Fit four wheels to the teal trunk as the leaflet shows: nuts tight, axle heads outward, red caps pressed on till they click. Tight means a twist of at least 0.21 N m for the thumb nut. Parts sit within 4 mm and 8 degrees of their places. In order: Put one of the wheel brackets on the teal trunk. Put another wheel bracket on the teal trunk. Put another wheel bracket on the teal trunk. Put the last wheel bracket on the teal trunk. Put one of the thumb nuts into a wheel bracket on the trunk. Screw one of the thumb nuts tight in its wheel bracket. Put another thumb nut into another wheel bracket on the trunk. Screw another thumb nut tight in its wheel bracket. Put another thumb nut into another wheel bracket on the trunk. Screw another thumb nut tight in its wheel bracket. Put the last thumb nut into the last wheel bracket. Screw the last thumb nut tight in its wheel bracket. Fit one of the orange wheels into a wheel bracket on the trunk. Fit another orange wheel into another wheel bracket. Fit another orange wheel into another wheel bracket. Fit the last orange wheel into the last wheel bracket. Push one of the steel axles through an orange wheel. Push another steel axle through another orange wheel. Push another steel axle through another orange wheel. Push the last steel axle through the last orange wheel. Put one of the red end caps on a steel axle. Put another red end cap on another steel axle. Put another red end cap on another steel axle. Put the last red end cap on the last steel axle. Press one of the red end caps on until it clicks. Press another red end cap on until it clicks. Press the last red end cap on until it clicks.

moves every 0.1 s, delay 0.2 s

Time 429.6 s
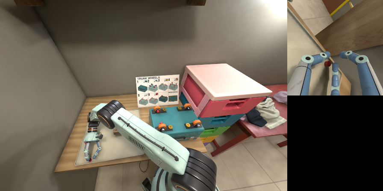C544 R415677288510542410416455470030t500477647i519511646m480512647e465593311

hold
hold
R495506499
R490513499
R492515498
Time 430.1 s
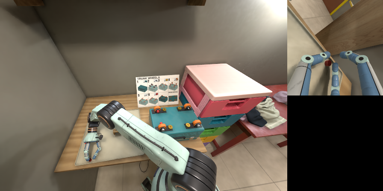C544 R414678288509543410416455471030t500477647i519511646m480512647e464594311

R497512498
R500507499
hold
hold
Rm498498500
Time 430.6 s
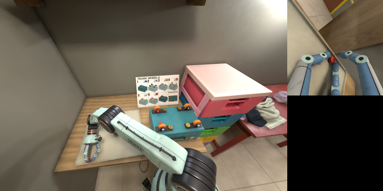C544 R412684288509542410416455471029t500477647i519511646m482513647e463601310

Rt500506500i496497500m504495500
Ri491495500m507493500
Rt500506500m503496500
Rt500506500i496498500m504496500
Rt500503499i499499499m503498499
Rt500505497i496498497m508495496
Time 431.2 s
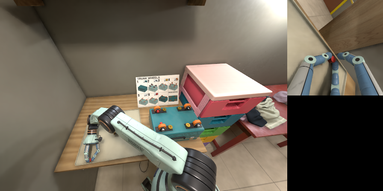C544 R412684288509543410416455471018t500482647i513508647m485509647e463601310

Rt500507496i492495495m512492493
Rt500508496i492495495m511491493
Rt500509496
Rm506490496
Ri498499500
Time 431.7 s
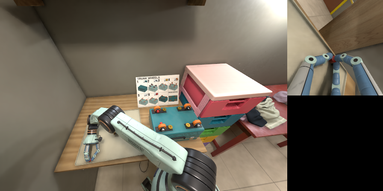C544 R412684288509543410416455471008t500484646i505503642m490510646e463601310

Rm506489496
hold
R500498500
R501490500t500507497i501501500m504489496
R503480501500501499500t500506497m503490496
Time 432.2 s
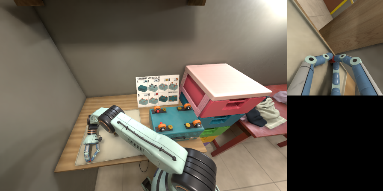C544 R412684288509542410416455471008t500484646i505503642m489510646e463601310

R514472505503504492500t500506498i502502501
R526468510506507485500t500505498i502501501m503491497
R535465513507509482500i502501501m504492497
R539466514508511480500m504493497
R541466515509512479500
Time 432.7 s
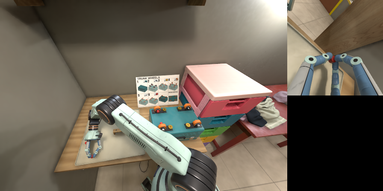C544 R420671291508547412408470476010t500483647i506504643m487508647e466585311

R542468516510513478500
R543470516511514478500i501500501
R545471516511515477500
R545473516511517477500m504494497
R546474517512519477500t500505498
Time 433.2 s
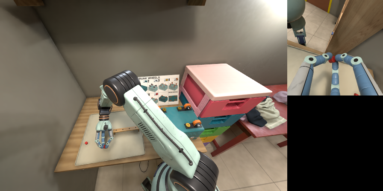C544 R443654299506559420401510500011t500483647i508504644m487508647e482555312

R547476517512520477500
R548477517513522477500
R548479518513524477500
R547480518513525478500
R547482517514527479500
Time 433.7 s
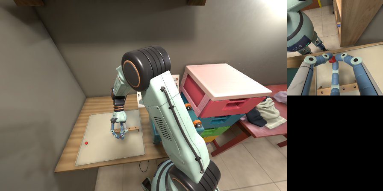C544 R468641309504574433421544544012t500483647i508504644m487508647e502533306

R549483517514530478500
R550485517514533479500
R550487518514535480500
R549488518514537481500
R549489518514539482500
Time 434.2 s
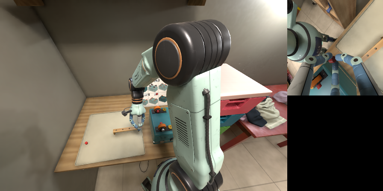C544 R495632319502588452479547586012t500483647i508504644m487508647e521519293

R548491517514541484500
R547492516514543485500
R544493516513543488500
R543495515512543490500
R542496515512545491500
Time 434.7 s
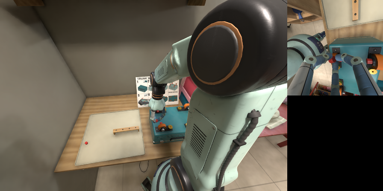C544 R521627328500597475558520579012t500483647i508504644m487508647e532512279

R540497514512545493500
R539498514511546495500
R538499514510546497500
R536501513510546499500
R535501513510547501500
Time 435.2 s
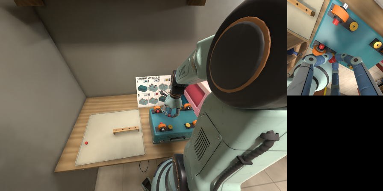C544 R543625337498600496600502509012t500483647i508504644m487508647e535511271

R533502512509547503500
R532503511509547504500
R530504511508547506500
R529504510508546508500
R528505510507546509500
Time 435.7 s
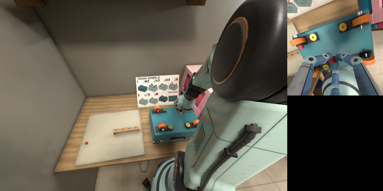C544 R561626344497599515569513429012t500483647i508504644m487508647e535511271

R526507509506546511500
R524507509506545512500
R523508508506545514500
R522509507506545515500
R520511506505543516500
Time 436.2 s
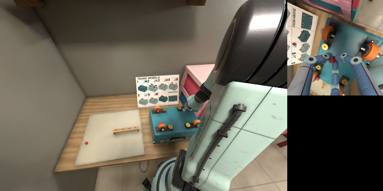C544 R574629349496596529496529404012t500483647i508504644m487508647e540512277

R516513505504539516500
R513516504503533514500
R507518502502519508500
R502518501
R500511500
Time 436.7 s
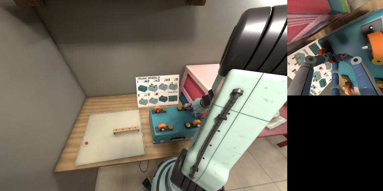C544 R585637352494591541421521443012t500483647i508504644m487508647e547514286

hold
hold
hold
Ri501501500m503494498
Rt500504498i502501500m502495498
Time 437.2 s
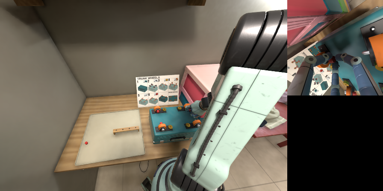C544 R585641352495591542420521444012t500483647i508504644m487508647e550515289

Ri502502501m502496499
Rt500503499i502502501
R500501500i502501501m502497499
Rt500502499
hold
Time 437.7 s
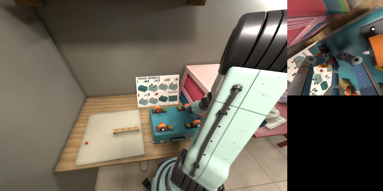C544 R585641352495591542420521444014t500483647i510506645m486509647e550515289

hold
R500500501500501500500
R500501503
R500502504i501501501
R500502504
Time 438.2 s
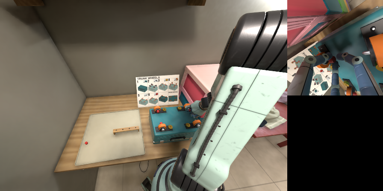C544 R585641353495591542420521444015t500483647i511506645m486509647e550515290

R500501504
R500500504
R499500503t500502500
hold
R499500501
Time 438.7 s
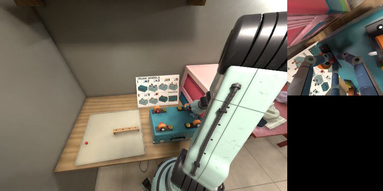C544 R585642355495591542420521444016t500483647i512507646m486509647e551516291

R500499501
hold
hold
R501500501
R501501501
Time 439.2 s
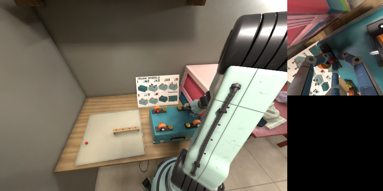C544 R585641355495591542420521444016t500483647i512507646m486509647e551516291

hold
R499501500
R499501500
R499501500
R499500501
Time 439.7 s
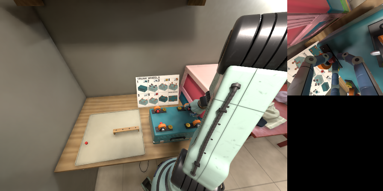C544 R585642356495591542420521444016t500483647i512507646m486509647e551516292

hold
R499499501
R500499503
R500500504
R500501503
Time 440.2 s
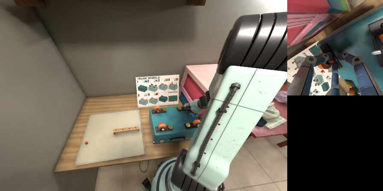C544 R584642356495591542420521444016t500483647i512507646m486508647e551516292

R500500502
hold
hold
Rt500501499m502498499
Rm501499500
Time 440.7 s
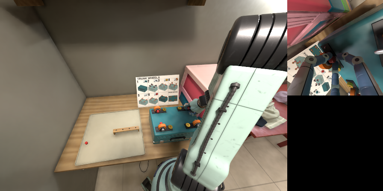C544 R584642357495591542420521444015t500483647i512507646m486509647e551516292

Rt500499500i501501500m499500500
Rt500496500i503502500m497501500
Rt500494501i505503500m495502500
Rt500492500i507504500m494503499
Rt500492501
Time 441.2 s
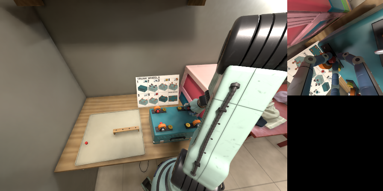C544 R584642357495591542420521444018t500482646i513508646m484510647e551516292

R500500502m498501499
R500499500t500499500i502501501
R501491497t500502499
R500482495500499499500
R496479494499491496500t500502500
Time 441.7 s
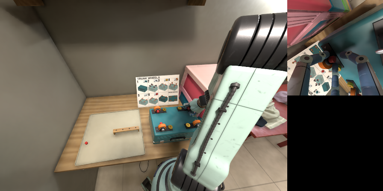C544 R584642357495591542420521444032t500474647i519511646m480512646e551516292

R492480495498481493500
R485483495497469490500
R479486494497460488500
R475488493497456489500
R472490492497455490500
